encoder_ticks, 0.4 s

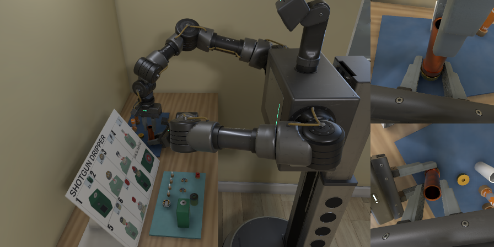R joints 106 14 -120 79 -67 20 -104, 603 -171 95, 0 0 -100, 98 -19 0, 26. L joints 82 -15 -116 78 -38 -62 -31, 599 -171 28, 84 -28 -47, -32 -95 -1, 33. Torso joints 725. Base. Camera 363 850 854, 7 -81 -58, -100 -5 -4
3256,2212,685,2951,1280,2273,864,26,2976,1872,726,2933,1610,1342,1699,33,725,0,0,2048

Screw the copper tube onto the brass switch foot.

3232,2219,735,2934,1233,2251,1446,21,2976,1873,726,2933,1611,1343,1700,29,725,0,0,2048
